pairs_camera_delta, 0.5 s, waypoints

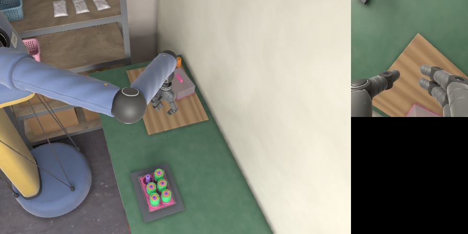R -59 -40 1712, -6 59 80, -82 -49 30, 40, tips 0 -32 176, 15 30 178, -15 31 178. Camera 2363, 5 -59 -81

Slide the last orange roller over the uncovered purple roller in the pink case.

position x=+37 y=-162 z=+117 rotation rx=-0.1 ry=+3.8 rz=+4.8 grip=+1 thumb thumb_x=+0 thumb_y=+0 thumb_z=+0 index index_x=+0 index_y=+0 index_z=+0 middle middle_x=+0 middle_y=-1 middle_z=+0
